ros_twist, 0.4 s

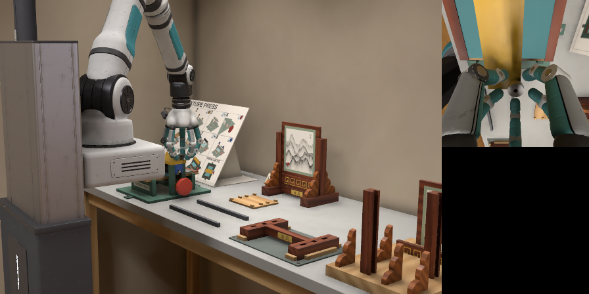R 454 316 138, 0 0 -100, 64 -77 0, 45, tips 0 -30 147, 29 -9 146, 18 24 146, -18 24 147, -28 -8 147. Base. Camera -514 -1349 494, 55 82 -17, 83 -56 0

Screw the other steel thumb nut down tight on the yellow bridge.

twist: {linear: {x: 0.000, y: -0.001, z: 0.070}, angular: {x: 0.00, y: 0.00, z: 0.00}}
gripper: {position: 0.044}
thumb: {thumb_x: 0.000, thumb_y: 0.000, thumb_z: 0.000}
index: {index_x: 0.000, index_y: 0.000, index_z: 0.000}
middle: {middle_x: 0.000, middle_y: 0.000, middle_z: 0.000}
ring: {ring_x: 0.000, ring_y: 0.000, ring_z: 0.000}
little: {little_x: 0.001, little_y: -0.003, little_z: 0.000}
cmd_vel: {linear: {x: 0.000, y: 0.000}, angular: {z: 0.000}}
